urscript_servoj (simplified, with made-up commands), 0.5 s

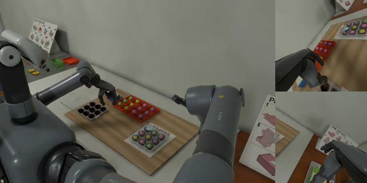R joints 55 118 -42 117 -82 61 -146, 482 -325 242, -1 0 -100, 99 -13 -1, 96, tips 17 -13 122, 29 106 123, 6 107 125, -18 107 121. L joints 10 54 -1 124 59 -81 7, 532 293 84, -2 0 -100, -90 44 2, 20, tips 16 -21 123, 26 -72 124, 6 -44 75, -13 -41 66. Torso joints 536. Camera -87 -590 750, 60 63 -49, 72 -69 -1
right: servoj([0.9568, 2.0527, -0.7349, 2.0425, -1.4233, 1.0716, -2.5521])
right: rq_move(0)
right: set_thumb([0.017, -0.013, 0.122])
right: set_index([0.029, 0.106, 0.123])
right: set_middle([0.006, 0.107, 0.125])
right: set_ring([-0.018, 0.107, 0.121])
left: servoj([0.1752, 0.9375, -0.0229, 2.1597, 1.0293, -1.4086, 0.1286])
left: rq_move(202)
left: set_thumb([0.016, -0.021, 0.123])
left: set_index([0.026, -0.072, 0.124])
left: set_middle([0.006, -0.044, 0.075])
left: set_ring([-0.013, -0.041, 0.066])
set_torso([0.536])

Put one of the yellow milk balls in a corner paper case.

right: servoj([0.9574, 2.0556, -0.7352, 2.0444, -1.4207, 1.0707, -2.5524])
left: servoj([0.4716, 0.8397, -0.2745, 1.8592, 0.9309, -1.3340, 0.1287])
left: set_middle([0.006, -0.044, 0.074])
left: set_ring([-0.013, -0.041, 0.067])
